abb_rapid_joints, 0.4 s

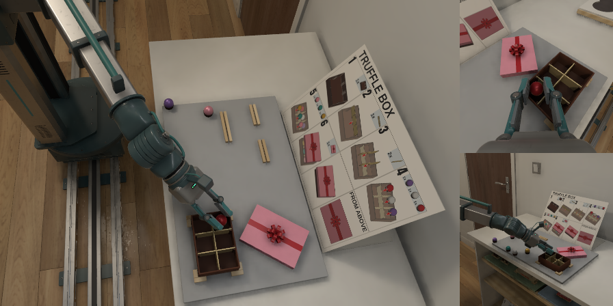R joints 65 80 138 132 -146 31 -42, 481 -785 73, 58 -58 -57, -70 -71 0, 26. Torso joints 642. Camera 388 -1014 837, 17 45 -88, 98 -18 9
MoveAbsJ [65.5,79.8,138.3,131.6,-145.6,31.2,-42.4], vmax, fine, tool0;
g_MoveTo 26.5;
Set_torso [642.5];

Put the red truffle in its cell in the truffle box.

MoveAbsJ [65.5,79.8,138.4,131.7,-145.7,31.2,-42.3], vmax, fine, tool0;
g_MoveTo 30.6;
